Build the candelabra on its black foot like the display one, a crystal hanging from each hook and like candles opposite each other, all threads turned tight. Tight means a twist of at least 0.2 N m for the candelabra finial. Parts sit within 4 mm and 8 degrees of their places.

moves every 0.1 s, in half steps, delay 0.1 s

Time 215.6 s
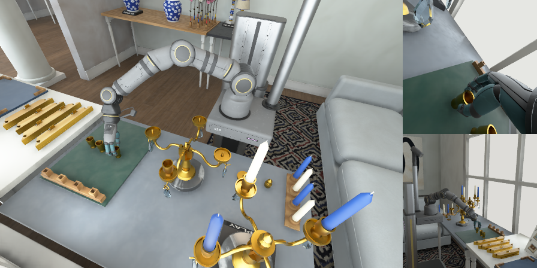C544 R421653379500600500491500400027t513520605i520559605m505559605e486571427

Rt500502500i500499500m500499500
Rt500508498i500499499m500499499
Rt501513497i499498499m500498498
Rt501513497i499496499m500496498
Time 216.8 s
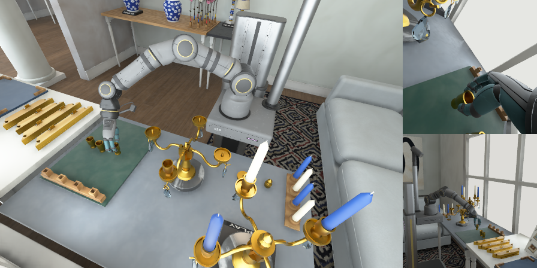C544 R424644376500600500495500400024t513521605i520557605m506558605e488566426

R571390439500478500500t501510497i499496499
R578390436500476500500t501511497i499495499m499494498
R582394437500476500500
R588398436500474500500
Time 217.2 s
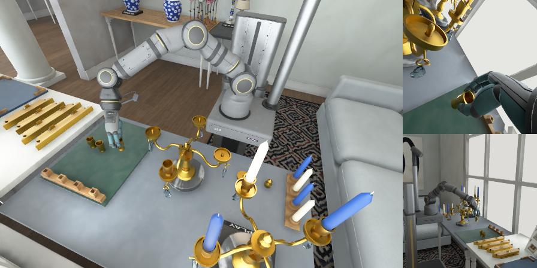C544 R435626367499600500506500400024t513521604i520557605m505558605e496554424

R594404439502474500500
R600410439502472500500
R609418443502472500500
R615426446500472500500
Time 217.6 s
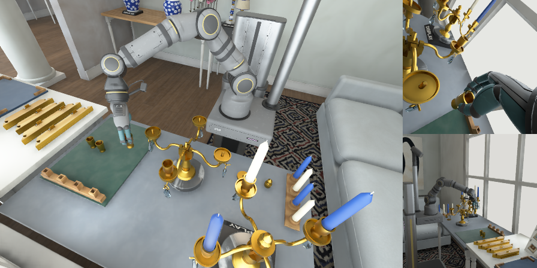C544 R450611358498600501520501402024t513521604i520557605m505558605e505545421

R622436449500472500500
R630446454500472498500
R635456461500472498500
R640464465500472500500
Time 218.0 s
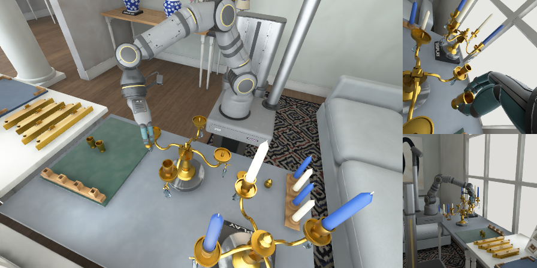C544 R469601350498600501535501406024t513521604i520557605m505558605e516537420

R643470474500472500500
R646476482502474500500
R647480491502474500500
R648486497502476500500
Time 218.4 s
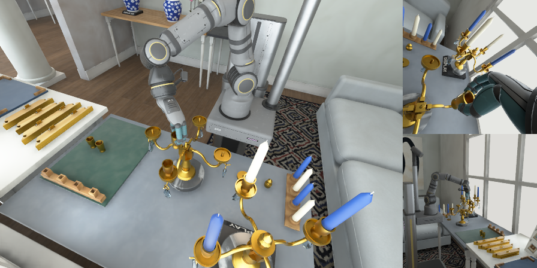C544 R491595346497600501548502412024t513521604i520557605m505558605e529532420

R645494502500476500500
R644504508500478500500
R626520510500480498500
R600538510500484498500
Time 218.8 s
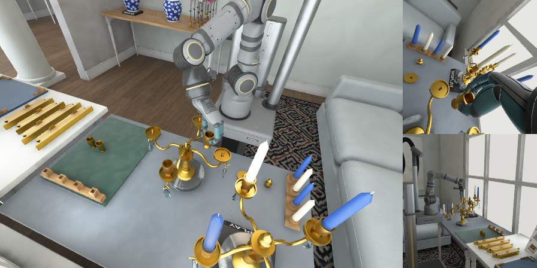C544 R514594346496600500559502419024t513521604i520557605m505558605e545529422

R566544507
R534534505
R514518502500498500500t500507499i500496499m500496499
hold
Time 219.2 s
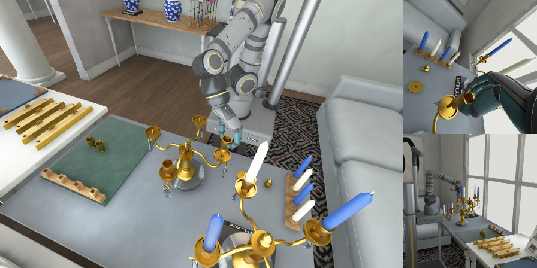C544 R525600347497600500563502423024t513521604i520557605m505558605e552529424

hold
Ri499497499
hold
hold
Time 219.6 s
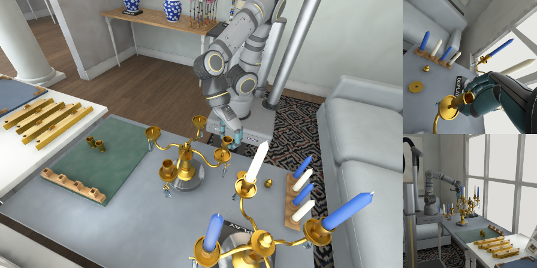C544 R525600347497600500564502423024t513521605i520557605m505558605e553529424

R496502499
hold
hold
hold
hold
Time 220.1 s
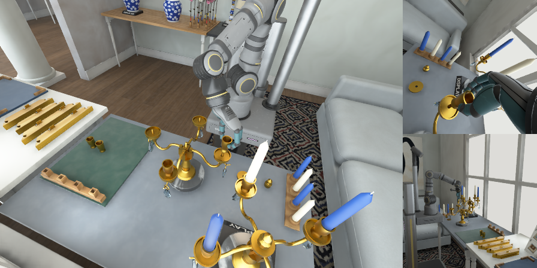C544 R525600347497600500564502423024t513521605i520557605m505558605e553529424

R498508502498500502500
R497516504493500503500
R497522504
R498524502
R498526500
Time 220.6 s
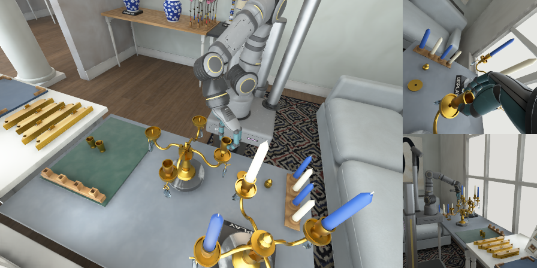C544 R525602348495600498564501423024t513521605i520557605m505558605e553529424

R498528500
R498530500t500509498
R498528500t500510497i500496499m500495498
R498522500t500511497i499495499m500494498
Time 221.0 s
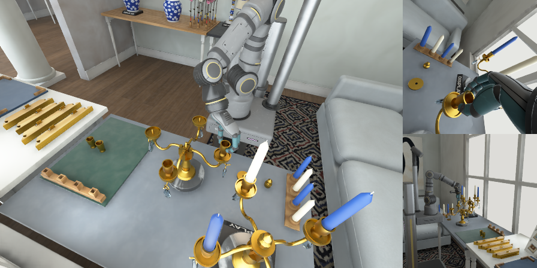C544 R525606348495600498564501423024t513521605i520557605m505558605e552529424

hold
hold
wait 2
Rt501508498i500496499m500496498
Rt500503500i500499500m500498500
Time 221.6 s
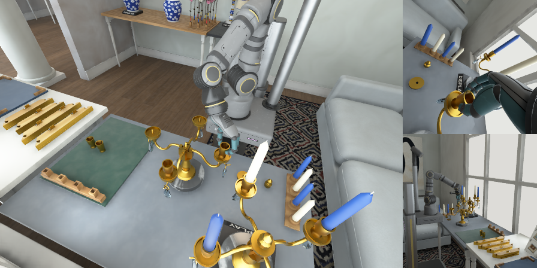C544 R525608348495600498564501423024t512521604i519557605m505558605e551529424

Rt500499500i500501500m500501500
Rt500499500i500502500m500501500
Rt500498500i500502500m500502500
R498498498500502500500t500498500i500503500m500503500
